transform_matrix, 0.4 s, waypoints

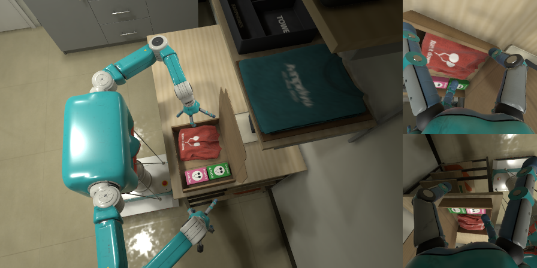R 391 -394 184, 16 21 -96, -63 77 6, 80, tips 0 -50 124, 95 0 109, 0 43 123, -96 0 109. L 454 94 146, 21 -17 -96, 35 93 -9, 80, tips 0 51 124, 96 0 108, 0 -43 123, -96 0 108. Base. Camera 376 -457 1226, 7 39 -92, 98 -19 0
right matrix: -0.757 -0.633 0.165 0.391 -0.601 0.772 0.205 -0.394 -0.257 0.056 -0.965 0.184; gripper: 0.080; thumb: 0.000 -0.050 0.124; index: 0.095 0.000 0.109; middle: 0.000 0.043 0.123; ring: -0.096 0.000 0.109
left matrix: -0.913 0.350 0.210 0.454 0.318 0.932 -0.172 0.094 -0.256 -0.090 -0.962 0.146; gripper: 0.080; thumb: 0.000 0.051 0.124; index: 0.096 0.000 0.108; middle: 0.000 -0.043 0.123; ring: -0.096 0.000 0.108
base: 0.000 0.000 0.000

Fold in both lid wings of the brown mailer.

right matrix: -0.659 -0.688 0.303 0.434 -0.573 0.721 0.390 -0.389 -0.487 0.084 -0.869 0.196; gripper: 0.052; thumb: 0.000 -0.036 0.124; index: 0.097 0.000 0.109; middle: 0.000 0.027 0.123; ring: -0.097 0.000 0.108
left matrix: -0.803 0.463 0.375 0.457 0.347 0.875 -0.338 0.135 -0.485 -0.141 -0.863 0.170; gripper: 0.052; thumb: 0.000 0.037 0.124; index: 0.096 0.000 0.109; middle: 0.000 -0.027 0.124
